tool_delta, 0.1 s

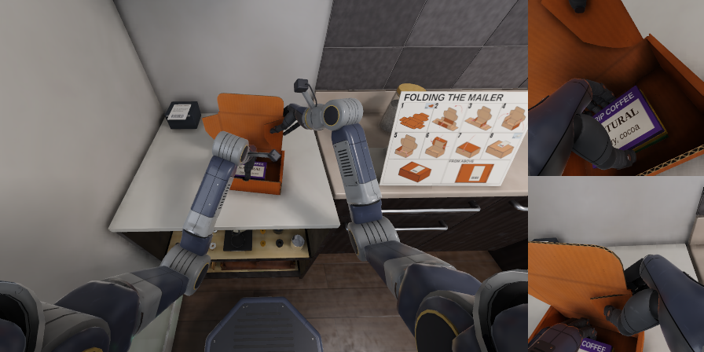R 31 388 516, -71 70 8, 13 1 99, 3, tips 16 33 123, 24 50 124, 4 51 124, -12 54 120, -27 51 110. L -48 518 449, 0 100 1, -13 1 -99, 70, tips 15 -5 124, 21 -89 125, 4 -90 125, -13 -90 121, -27 -87 109. Base. Camera 554, 0 78 63, 100 0 0

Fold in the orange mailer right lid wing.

R500500502500500500497t501521492i495485493m500492496r500500500l500498500 L500501506499500500484t501486500i501506500m501504500r500503500l500500500 B500500500
